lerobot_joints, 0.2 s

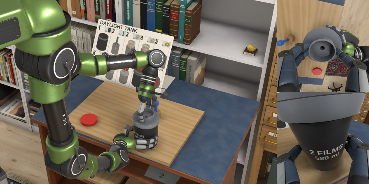R joints -17 -3 58 130 -35 -43, 563 -61 66, 98 4 -21, 5 -100 0, 94, tips 0 -55 145, 12 56 147, -12 56 146. L joints -25 39 48 32 -113 55, 567 -63 172, -1 0 -100, -91 -42 0, 60, tips 0 38 145, 12 -38 147, -12 -39 147. Torso joints 825. Camera -373 -1104 1313, 53 61 -59, 75 -66 -1
{"right_j1.pos": -16.7, "right_j2.pos": -2.9, "right_j3.pos": 57.9, "right_j4.pos": 130.4, "right_j5.pos": -35.3, "right_j6.pos": -43.0, "right_grip.pos": 74, "right_thumb_x.pos": 0.0, "right_thumb_y.pos": -54.5, "right_thumb_z.pos": 145.2, "right_index_x.pos": 11.5, "right_index_y.pos": 56.3, "right_index_z.pos": 146.5, "right_middle_x.pos": -11.5, "right_middle_y.pos": 56.0, "right_middle_z.pos": 146.5, "left_j1.pos": -24.8, "left_j2.pos": 39.2, "left_j3.pos": 48.0, "left_j4.pos": 31.8, "left_j5.pos": -112.6, "left_j6.pos": 55.3, "left_grip.pos": 47, "left_thumb_x.pos": 0.0, "left_thumb_y.pos": 38.4, "left_thumb_z.pos": 144.7, "left_index_x.pos": 11.5, "left_index_y.pos": -38.4, "left_index_z.pos": 146.5, "left_middle_x.pos": -11.5, "left_middle_y.pos": -38.9, "left_middle_z.pos": 146.5, "t1.pos": 825.0}

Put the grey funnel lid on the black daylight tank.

{"right_j1.pos": -16.7, "right_j2.pos": -2.9, "right_j3.pos": 57.8, "right_j4.pos": 130.3, "right_j5.pos": -35.5, "right_j6.pos": -43.0, "right_grip.pos": 63, "right_thumb_x.pos": 0.0, "right_thumb_y.pos": -21.3, "right_thumb_z.pos": 141.8, "right_index_x.pos": 11.5, "right_index_y.pos": 27.2, "right_index_z.pos": 145.6, "right_middle_x.pos": -11.5, "right_middle_y.pos": 28.0, "right_middle_z.pos": 145.6, "left_j1.pos": -24.6, "left_j2.pos": 39.1, "left_j3.pos": 48.1, "left_j4.pos": 32.1, "left_j5.pos": -112.2, "left_j6.pos": 56.0, "left_grip.pos": 49, "left_thumb_x.pos": 0.0, "left_thumb_y.pos": 40.4, "left_thumb_z.pos": 144.7, "left_index_x.pos": 11.5, "left_index_y.pos": -40.4, "left_index_z.pos": 146.5, "left_middle_x.pos": -11.5, "left_middle_y.pos": -40.9, "left_middle_z.pos": 146.5, "t1.pos": 824.8}
